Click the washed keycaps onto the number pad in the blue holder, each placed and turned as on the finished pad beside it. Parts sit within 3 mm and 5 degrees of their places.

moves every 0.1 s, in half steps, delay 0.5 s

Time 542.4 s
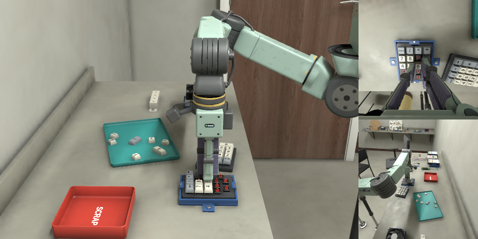C523 R512613451500600500504500600018e527558539

hold
hold
hold
hold
R500506500
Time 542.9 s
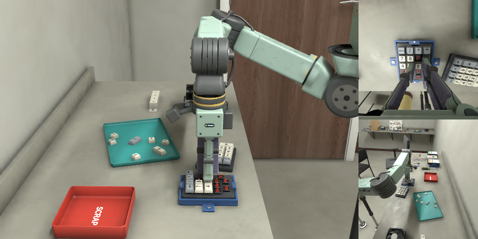C523 R512613451500600500504500600012e527558539

R500514500
R500518500
R500524500
R500528500
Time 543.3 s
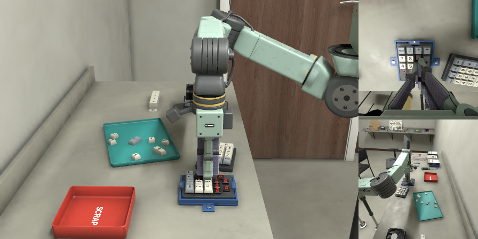C523 R512613451500600500504500600000e527558539

hold
hold
R498500502
R493476507498500500516
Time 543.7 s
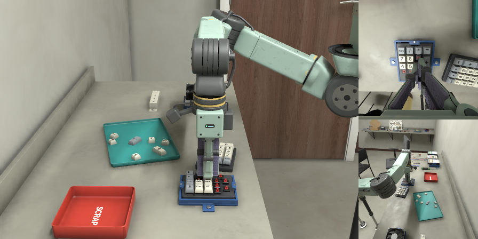C523 R512613451499600500504500600000e527558539

R475462528494504509500
R460464552490508521500e529498564
R444480571483512536500e536532594
R435490580479516547500e549544613
R432494583478520553500e565534612
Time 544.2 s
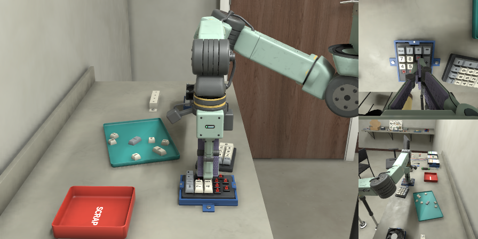C523 R512613451500600500504500600000e528557540

R434496581483520548500e567524591
R432500581492522533500
R429500578497522518500
R427500578499522508500
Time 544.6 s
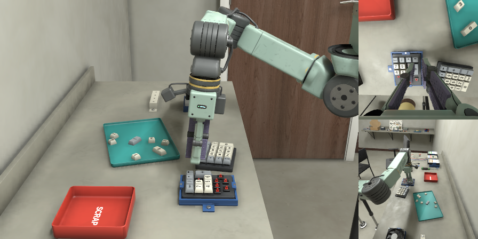C523 R503607463480598492509510599022e536562558

R426500582499522504500
R426500580500522500500
R425500578501520492500
R423506577501520472500
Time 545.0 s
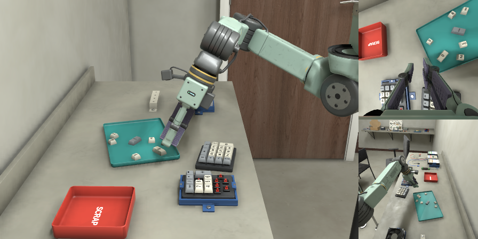C523 R489606480451586489519524595022e548566573

R421512577501520451500
R432522563501518441500
R445530547501514441500
R467534526500510455500
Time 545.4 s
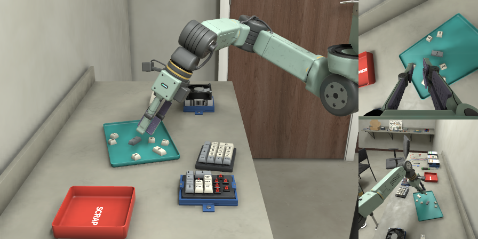C523 R473606498449586496534525591022e551568576

R483532513499508471500
R495520503500504488500
R500508500
hold
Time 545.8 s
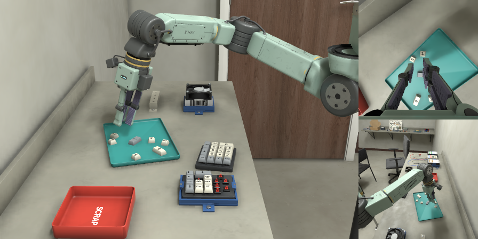C523 R458609513482598500552510585022e538568564

hold
hold
hold
hold
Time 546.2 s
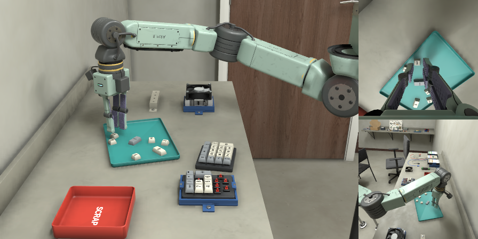C523 R454615516500600500557500582022e533570558

R498510502
R496520501
R496520501
R498514500
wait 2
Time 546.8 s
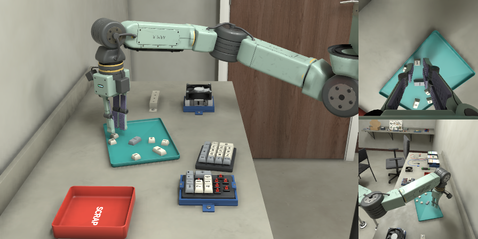C523 R454615516500600500557500582022e533570558

hold
R500500500500502500488
hold
hold
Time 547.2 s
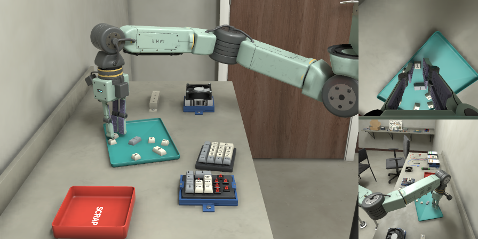C523 R454619516500600500557500582022e533572558

hold
hold
hold
hold
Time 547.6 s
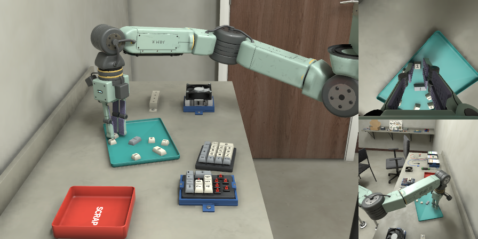C523 R454619517500600500558500582018e533572558

hold
R500478500
R505458495500498502500
R525446474500496512500
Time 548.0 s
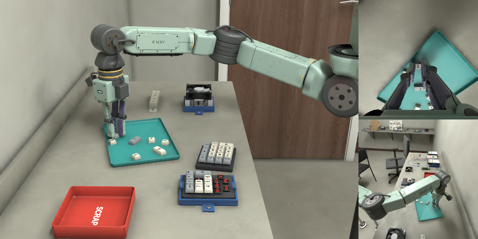C523 R454619517500600500558500582014e533572558

R545450451502492525500
R563464436501488539500
R572480430498486546500
R579492423495484550500
R585496412493480552500
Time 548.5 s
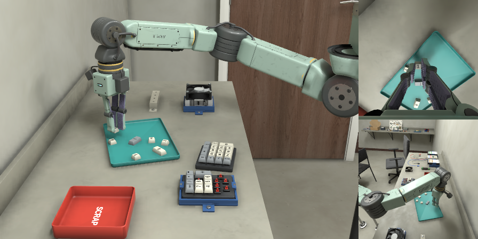C523 R455612514496600500556502583014e535568559

R588498406493478537500
R584500406493478517500
R578502409496478501500
R580502409499476496500
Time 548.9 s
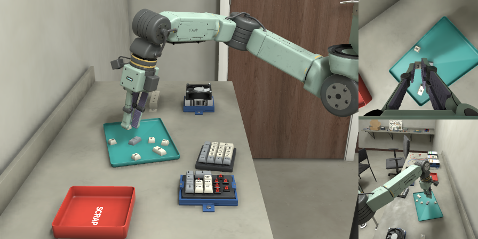C523 R470606500464593499545518587014e547563571

R579500411499476492500
R578500409500478488500
R574502408507478475500
R574502406515478460500e424504395
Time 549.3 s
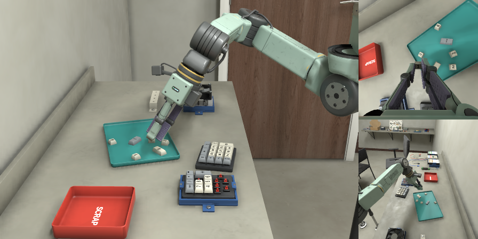C523 R488606479449585488526528592014e548562571

R567506413523480451500e417520375
R557512423529482450500e430514369
R541516442526486460500
R525516464516492477500
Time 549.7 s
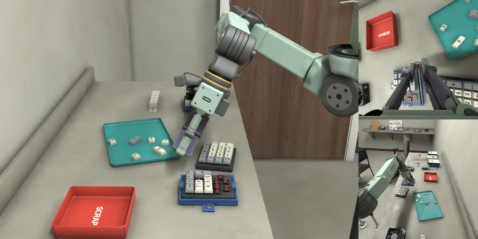C523 R504606460460590482513525596014e539558560

R514514480508496487500
hold
R500502498
hold
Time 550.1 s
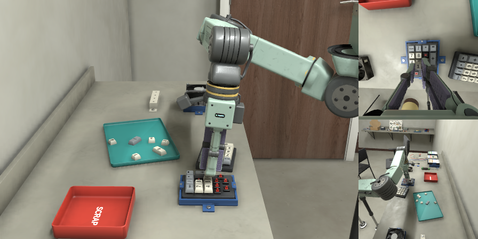C523 R515608443494600497506504600014e525560535

hold
R500508500
R500514500
R498514500
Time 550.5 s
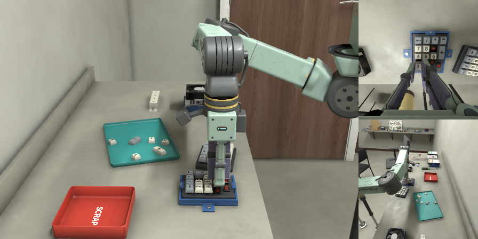C523 R517610441500600500504500600014e523561530

R498510500500500500510
R500506500500500500504
hold
hold
hold
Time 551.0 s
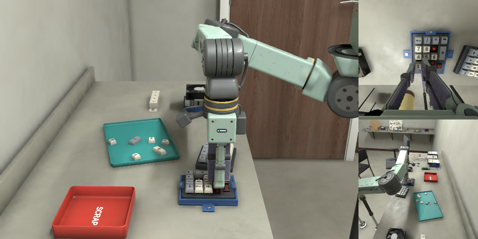C523 R517612441500600500504500600014e523562530

hold
R500500502500500500482
hold
hold
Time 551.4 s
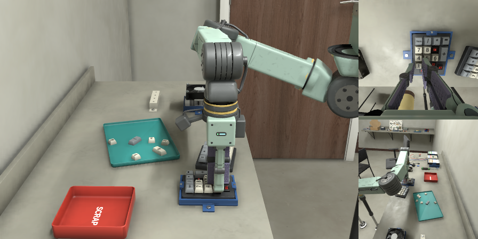C523 R517613441500600500504500600018e523562530

hold
hold
hold
R500504500
R500512500
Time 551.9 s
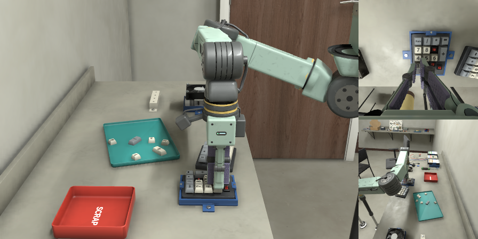C523 R517613441500600500504500600000e523562530

R500518500
R500526500
R500528500
hold
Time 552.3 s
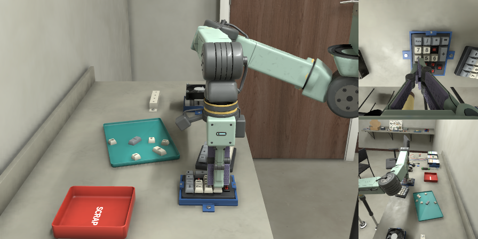C523 R517613441500600500504500600000e523562530

hold
R500500502
R497476506500496498516
R490464523495484507500
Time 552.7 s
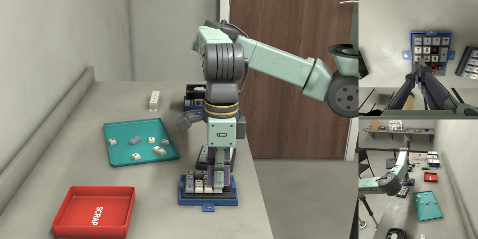C523 R517613441499600500504500600000e523562531

R484466542490468521500
R479480557485452536500e527518594
R476490563485440548500
R476494567496430556500
R476494567508424556500
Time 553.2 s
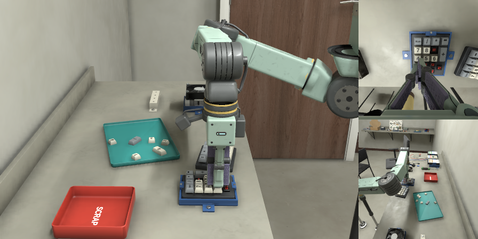C523 R516611442499600499502501600000e524561533

R472498564522424545500
R470500562535428531500
R470500562544428524500
R468500561547428521500
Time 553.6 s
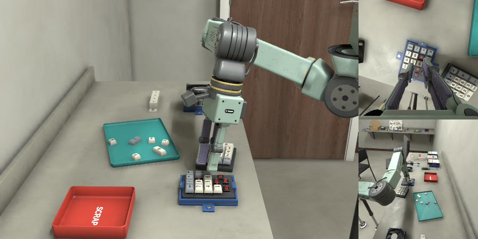C523 R512607454473595485463504593022e532566555

R468500561548430517500
R468500563548428515500
R468500563550428515500
R470502562548430513500e531506528
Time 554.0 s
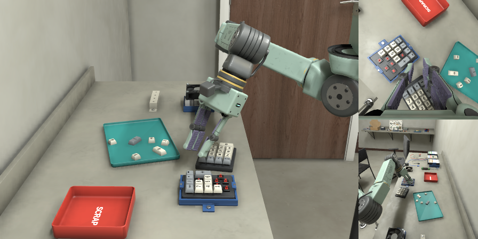C523 R507606468455587482423472557022e542570569

R468502561550428507500e527504521
R466504561549426497500e519502516
R464510563547424478500e502498500
R465518559542424461500
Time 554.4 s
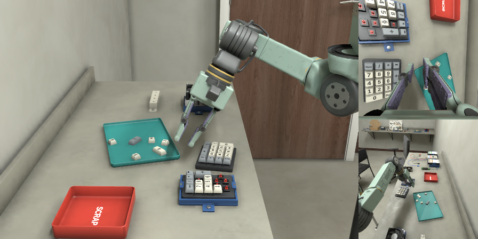C523 R500606482453587488412452498022e550570576

R467528547531430451500
R476534532520440449500e456494461
R485530518511454459500e469482468
R492522509504468476500e483488481
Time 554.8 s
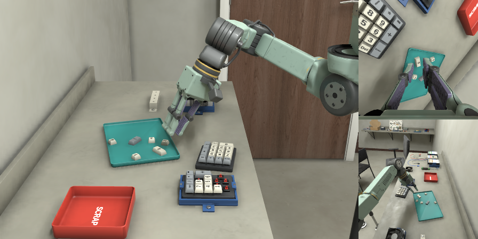C523 R493607495457590494430463439022e554571579

R498512502502484490500e491500492
hold
R500500500
hold
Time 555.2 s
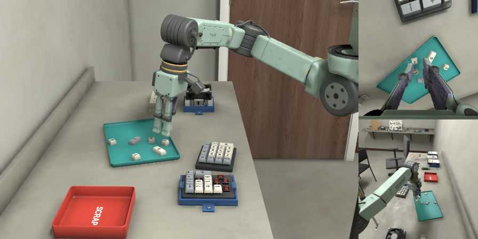C523 R487613504493600499462497408022e547570573

hold
hold
hold
R502510500
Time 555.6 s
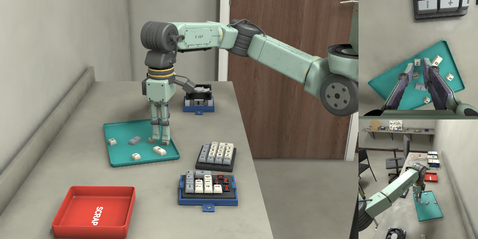C523 R487615505501600500471500404022e545570572

R502520500
R502520500
R502514500
hold
hold
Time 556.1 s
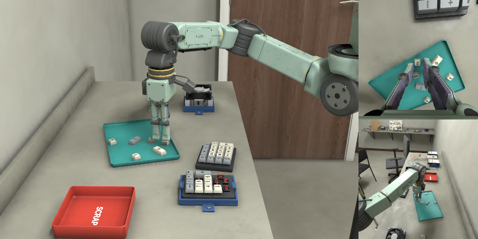C523 R487615505500600500471500404022e545570572

hold
R498500500500500500488
hold
hold
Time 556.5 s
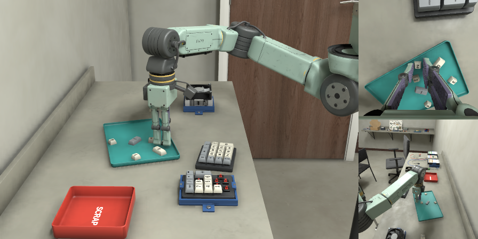C523 R487619505500600500471500404022e545571573

hold
hold
hold
hold
hold
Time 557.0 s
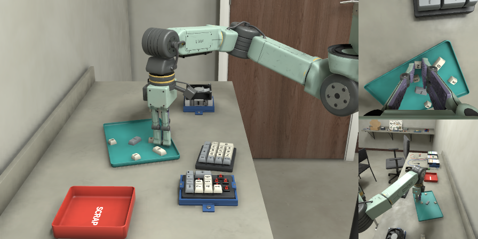C523 R487619505500600500471500404014e545571572

R502480498
R505460493500498502500
R515448474498496512500
R529452450498496522500
R544462427495494538500
R555478410489490549500
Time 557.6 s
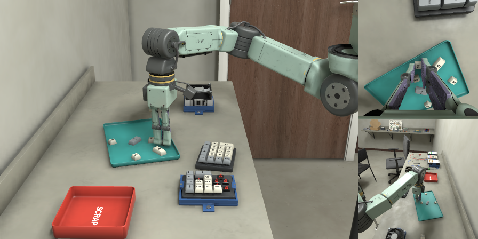C523 R487619505500600500471500404014e545571572

R558490403484486552500
R558496403482486543500
R555498400486486522500
R551500401492484499500
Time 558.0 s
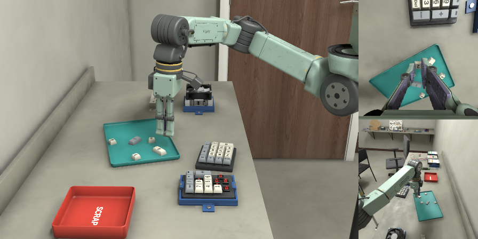C523 R491608497488599499474496404014e548565572

R547504397503484474500
R543506398512486457500
R537508409522488449500
R530512426525490454500
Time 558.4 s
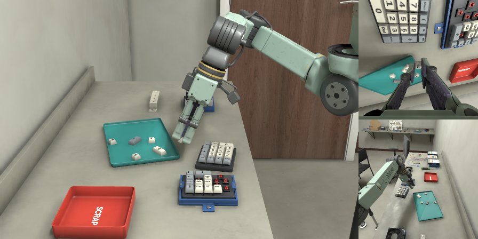C523 R503606477456589488486480403014e547562571

R520516449520494467500
R512518470511496482500
R506512487503498492500
hold
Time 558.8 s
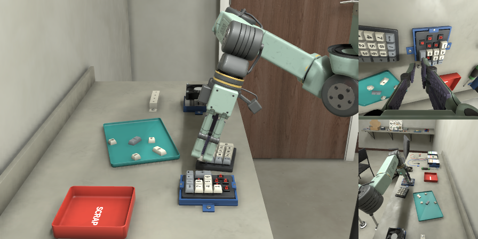C523 R512607456478597488493486401014e532558549

R500500500500500500500
hold
hold
R500506500
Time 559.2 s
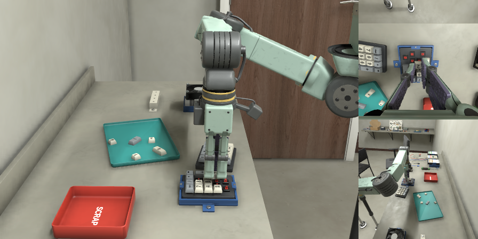C523 R516610446500600500496500400014e525558535

R500514500
R500516500
R500510500500500500510
R500504500500500500504
hold
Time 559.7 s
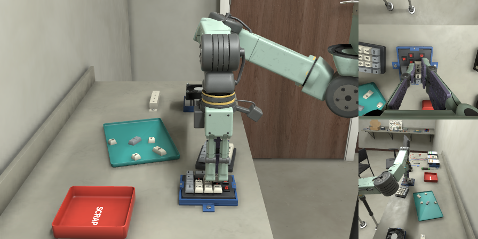C523 R516610446500600500496500400014e525559535

hold
hold
hold
hold
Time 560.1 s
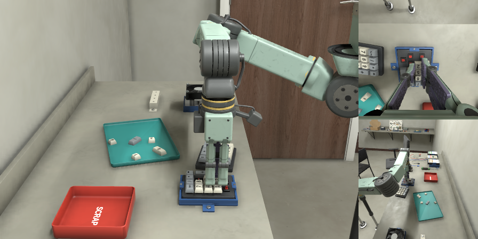C523 R516613446500600500496500400016e525560535

R500500500500500500482
hold
hold
hold
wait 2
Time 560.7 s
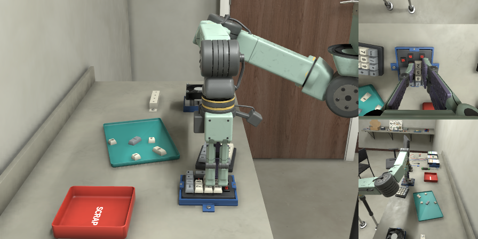C523 R516613446500600500496500400017e525560535

R500504500
R500512500
R500518500
R500524500
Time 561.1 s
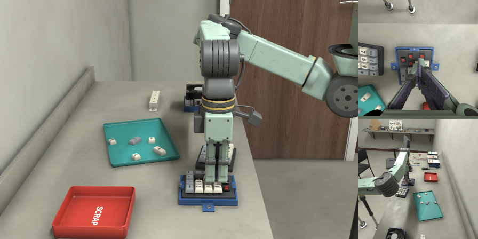C523 R516613446500600500496500400000e525560535

R500528500
hold
hold
R498500502
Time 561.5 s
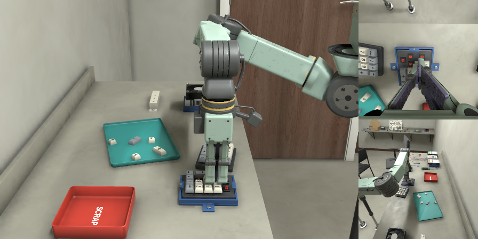C523 R516613446500600500496500400000e525560535

R493476507500500500516
R475462526495496507500
R456464549490492519500
R441480568485490536500
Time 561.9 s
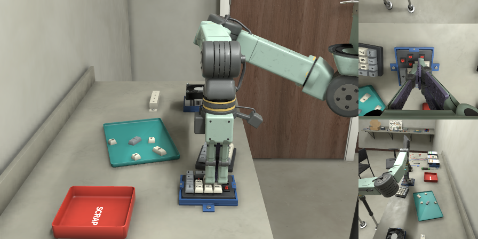C523 R516614446499600500496500400000e525560535

R431490577483488550500
R431494579486484554500
R429496578494484554500
R427498576505486538500e548528572
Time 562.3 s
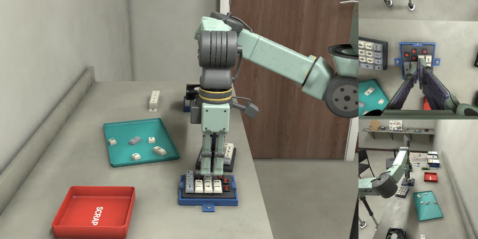C523 R511608451493600496499496400010e528559542

R423500577514486523500
R421500577518486513500
R423500575519488510500
R421500577520488504500
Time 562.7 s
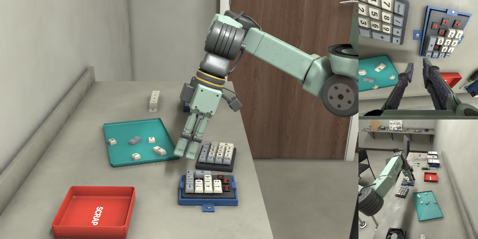C523 R497606468458590485513489401022e541563565

R419502577521486494500
R417506574521484473500
R418510572520486455500
R428522560514486444500e435506431
